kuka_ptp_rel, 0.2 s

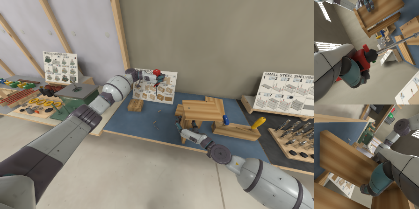R joints 52 54 -62 120 -69 -13 28, 671 -61 932, 98 19 2, -19 98 1, 47, tips 21 24 153, 30 91 155, 6 91 155. L joints 81 28 -40 54 -42 72 12, 953 129 1074, 70 -71 -3, 70 70 -11, 0, tips 13 -55 141, 27 -38 131, 8 -43 97. Torso joints 472. Base. Head 13 41. Camera 203 19 1442, 74 17 -66, 22 -98 0

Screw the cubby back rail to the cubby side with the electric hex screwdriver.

R: PTP_REL {A1 -0.77, A2 1.38, A3 -0.79, A4 1.86, A5 -0.70, A6 -1.39, A7 0.26}
L: PTP_REL {A1 -0.17, A2 0.03, A3 0.00, A4 0.10, A5 0.00, A6 -0.05, A7 -0.04}
SET_torso({t1 0.9})
